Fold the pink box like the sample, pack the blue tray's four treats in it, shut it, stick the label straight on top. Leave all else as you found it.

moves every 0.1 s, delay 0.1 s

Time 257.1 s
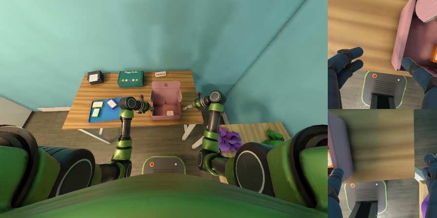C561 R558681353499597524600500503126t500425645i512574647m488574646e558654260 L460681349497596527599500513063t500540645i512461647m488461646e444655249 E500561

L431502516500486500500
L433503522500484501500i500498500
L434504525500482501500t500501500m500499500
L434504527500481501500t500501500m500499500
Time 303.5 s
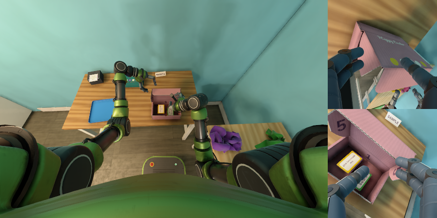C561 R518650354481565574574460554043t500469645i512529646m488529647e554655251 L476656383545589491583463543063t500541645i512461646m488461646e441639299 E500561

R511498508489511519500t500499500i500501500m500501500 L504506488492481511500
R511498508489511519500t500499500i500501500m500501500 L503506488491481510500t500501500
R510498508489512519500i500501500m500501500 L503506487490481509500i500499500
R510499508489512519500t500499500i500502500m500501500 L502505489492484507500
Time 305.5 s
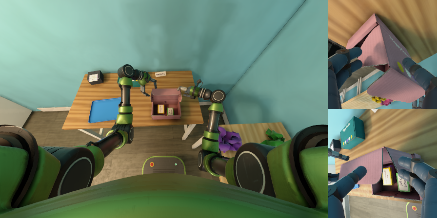C561 R532651371450567554578563494052t500465645i512534646m488534647e557654260 L477659378533594489570483570066t500542645i512459646m488459646e445643292 E500561

hold
hold
hold
hold
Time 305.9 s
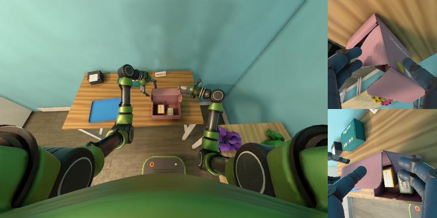C561 R532651371450567554577563494052t500465645i512534646m488534647e557654260 L477659378533594489570483570066t500542645i512459646m488459646e445643292 E500561

hold
hold
R499499499
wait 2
R498503497500498498500 L500500499501501499500
R495507496500496496500 L501500498501502499500
R490509497500496496500 L507500498501505499500
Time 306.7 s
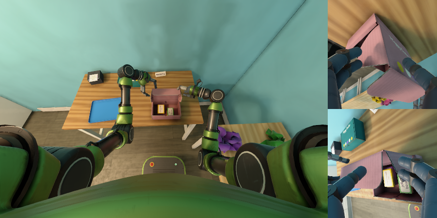C561 R531652371450568553578562495052t500465645i512534646m488534647e557654260 L477659378534594489570482569066t500542645i512459646m488459646e445643292 E500561

R486509498 L514500497501508499500
R485507498 L517499497501509500500
R487505497500499499500 L515500496501509500500
R490505493500495496500 L511500493501509500500
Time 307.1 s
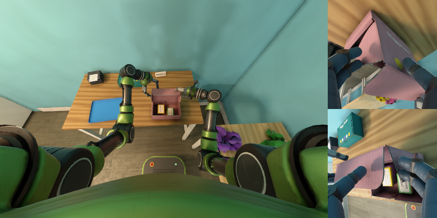C561 R527655371450569552580560497052t500465645i512534646m488534646e557654260 L481659378533594487576482563066t500542645i512459646m488459646e446642293 E500561

R493506489500491493500 L507501488502509500500
R494508484500488490500 L504503484504507500500
R495510480501487488500 L502505481506504499500m500501501
R496512477501487488500 L501507478507503498500
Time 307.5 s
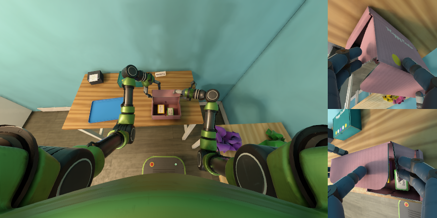C561 R525657366452574547585552506052t500465645i512534646m488534646e556654260 L483660374532594488581480556067t500542645i512459646m488458646e446644290 E500561

R498515476501488488500 L501508477508503496500t500499500i500501500
R499519475502488487500 L500513475510504495500m500502500
R499523474503489484500 L500517473513505496500m500501499
R499527473504489482500 L500520470514506496500t500495500i500503500m500503499
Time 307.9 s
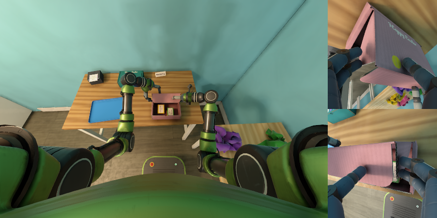C561 R525663359457579543590539518053t500464645i512534646m488534647e556654257 L483664367536593497582470550066t500542645i512459646m488459647e446649279 E500561

R499527473504489482500 L500519471515506497500t500492500i500506500m500505500
R500520480503492487500 L500514478m500505500
L500508487506503499500m500505500
Li500503500m500504500
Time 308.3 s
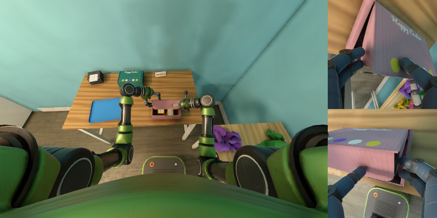C561 R525670353466584542593524528053t500464645i512535646m488534647e555655252 L484669360538592507583462541057t500537645i512465646m488462647e445653268 E500561

hold
R500500499500500499500t500502501 Lt500498500i500501500m500502500
Li500499500
Lt500499500m500501500
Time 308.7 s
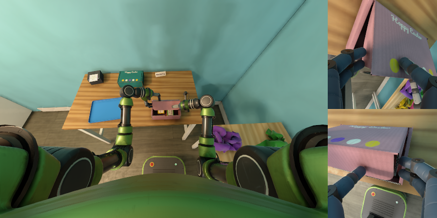C561 R525670352466584542593523528053t500464646i512535646m488534647e555655252 L483669360539592507583462540056t500537645i512466647m488463647e445653267 E500561

R499501499500500499500 L499501498501500500500
R499506496501498495500i500499500 L499504494503501499500t500499500i500501500m500501500
R499512493503497491500m500501500 L499509489507503499500t500501500i500499500m500499500
R499517491505497486500t500501499 L500513486509506499500t500502500i500498500m500497500
